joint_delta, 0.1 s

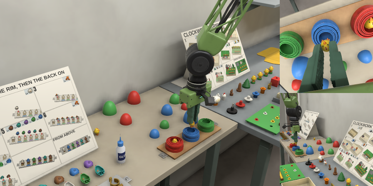R joints -7 29 127 0 23 -136, 666 76 72, 1 0 -100, 60 80 1, 12. Torso joints 555. Base. Camera 636 1064 699, 19 -86 -47, -97 -22 1

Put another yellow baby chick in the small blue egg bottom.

R500508504498489501498 B500500500
